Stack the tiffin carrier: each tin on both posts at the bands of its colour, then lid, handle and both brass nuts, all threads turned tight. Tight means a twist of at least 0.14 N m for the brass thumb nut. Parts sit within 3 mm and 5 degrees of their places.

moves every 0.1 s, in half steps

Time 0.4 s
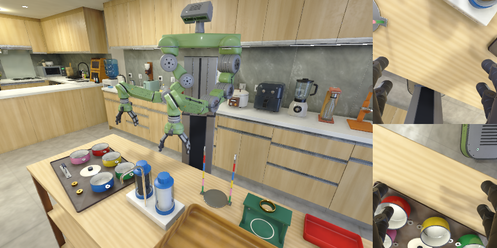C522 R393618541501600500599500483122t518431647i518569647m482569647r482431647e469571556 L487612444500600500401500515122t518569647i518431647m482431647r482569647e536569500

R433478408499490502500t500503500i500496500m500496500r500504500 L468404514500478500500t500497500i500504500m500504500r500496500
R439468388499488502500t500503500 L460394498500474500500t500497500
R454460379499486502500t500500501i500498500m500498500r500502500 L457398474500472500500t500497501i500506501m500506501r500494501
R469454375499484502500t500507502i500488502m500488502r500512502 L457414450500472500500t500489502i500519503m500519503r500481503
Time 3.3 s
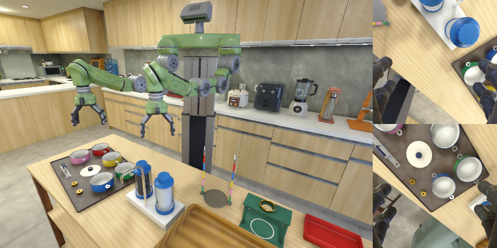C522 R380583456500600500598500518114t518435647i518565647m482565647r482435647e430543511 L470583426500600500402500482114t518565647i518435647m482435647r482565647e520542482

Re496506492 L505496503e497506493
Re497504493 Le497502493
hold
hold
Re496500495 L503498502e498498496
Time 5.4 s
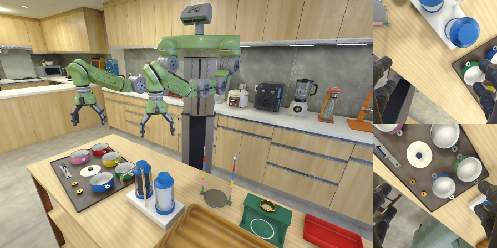C522 R379583456500600500598500517114t518435647i518565647m482565647r482435647e429544511 L470583426500600500402500483114t518565647i518435647m482435647r482565647e519543482

B495479487
B493468481
B491459476
B489453472
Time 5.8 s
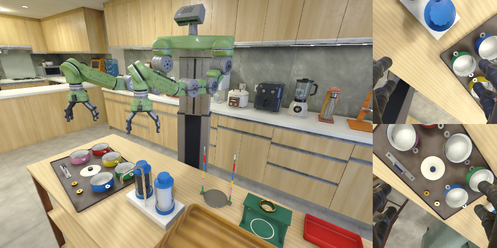C522 R360583471500600500599500511114t518435647i518565647m482565647r482435647e415544521 L448583436500600500401500489114t518565647i518435647m482435647r482565647e503543487

B489452470
B490455472
B491461476
B493470482
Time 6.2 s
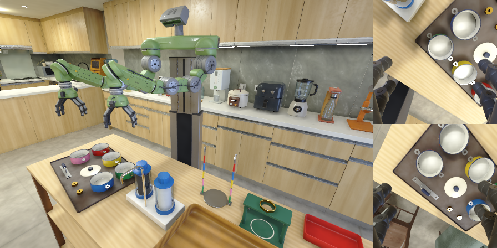C522 R333584493501600499600499503114t518434647i518565647m482565647r482435647e394544539 L419583451501600500400501496114t518565647i518435647m482435647r482565647e479543498

B496483489
hold
hold
hold
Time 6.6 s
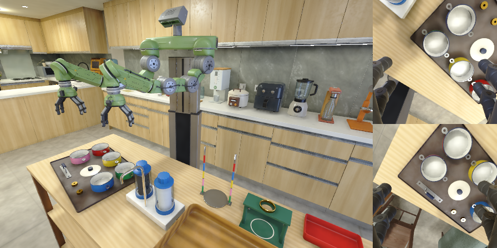C522 R332583496500600500600500502114t518434647i518565647m482565647r482435647e390544543 L417583452500600500400500498114t518565647i518435647m482435647r482565647e474544500

hold
hold
hold
hold
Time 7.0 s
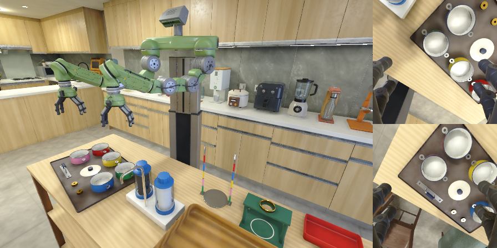C522 R331583496500600500600500502114t518434647i518565647m482565647r482435647e389544543 L416583453500600500400500498114t518565647i518435647m482435647r482565647e473543500

hold
hold
hold
hold
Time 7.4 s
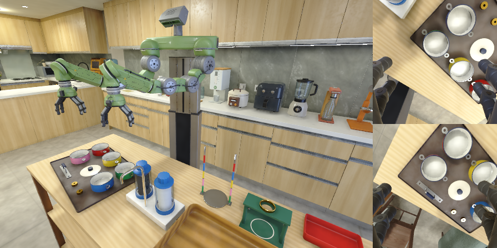C522 R332583496500600500600500502114t518434647i518565647m482565647r482435647e389544543 L417583452500600500400500498114t518565647i518435647m482435647r482565647e473543500

R502504504 L502504504
R499516504e497518498 L501516506e497516498
R502532504e497534498 L502532504e497532498
R503546502e498546496 L503546502e500544497
